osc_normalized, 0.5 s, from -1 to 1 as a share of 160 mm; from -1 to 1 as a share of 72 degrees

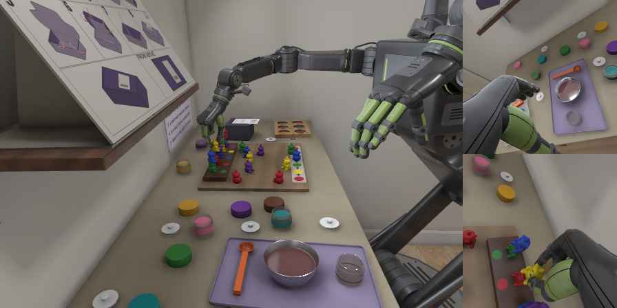R 644 -155 111, -3 -1 -100, 86 51 -3, 9, tips 15 29 125, 15 61 126, 7 45 64, -10 43 57, -22 41 52. L 397 400 273, 0 0 -100, -100 0 0, 96, tips 15 12 123, 21 -106 124, 4 -106 125, -13 -107 122, -28 -104 102. Base. Camera 714 834 458, -12 -92 -37, -99 15 -6

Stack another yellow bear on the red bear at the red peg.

[0.004, 0.004, -0.073, 0.004, -0.002, 0.000, 1.00, 0.000, 0.000, 0.000, 0.000, 0.000, 0.000, 0.000, 0.000, 0.000, 0.000, 0.000, 0.000, 0.000, 0.000, 0.000, 0.000, 0.000, 0.000, 0.000, 0.000, 0.000, -1.00, 0.000, 0.000, 0.000, 0.000, 0.000, 0.000, 0.000, 0.000, 0.000, 0.000, 0.000, 0.000, 0.000, 0.000, 0.000, 0.000, 0.000, 0.000]
